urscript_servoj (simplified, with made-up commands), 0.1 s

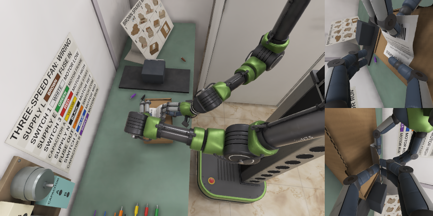R joints -45 -8 102 -23 -78 48, 494 -7 960, 93 -7 -37, 37 5 93, 0, tips 0 -6 144, 12 6 146, -12 6 146. L joints -8 18 75 22 -95 -69, 567 -6 961, 7 -86 -50, -22 47 -85, 45, tips 0 30 145, 12 -33 146, -12 -33 147. Torso joints 756. Base. Camera 425 430 1706, 9 -52 -85, -99 -12 -4
right: servoj([-0.7798, -0.1392, 1.7805, -0.4087, -1.3554, 0.8352])
right: rq_move(255)
right: set_thumb([0.000, -0.006, 0.144])
right: set_index([0.012, 0.006, 0.146])
right: set_middle([-0.012, 0.006, 0.146])
left: servoj([-0.1376, 0.3056, 1.3164, 0.3758, -1.6568, -1.2086])
left: rq_move(163)
left: set_thumb([0.000, 0.030, 0.145])
left: set_index([0.012, -0.033, 0.146])
left: set_middle([-0.012, -0.033, 0.147])
set_torso([0.756])
set_base([0.000, 0.000, 0.0000])

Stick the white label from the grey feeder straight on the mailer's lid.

right: servoj([-0.7773, -0.1382, 1.7826, -0.4056, -1.3566, 0.8309])
right: set_thumb([0.000, 0.001, 0.141])
right: set_index([0.012, -0.001, 0.143])
right: set_middle([-0.012, -0.002, 0.143])
left: servoj([-0.1361, 0.3057, 1.2862, 0.3782, -1.6349, -1.2184])
left: rq_move(88)
left: set_thumb([0.000, 0.067, 0.143])
set_torso([0.755])
set_base([0.000, 0.000, 0.0004])
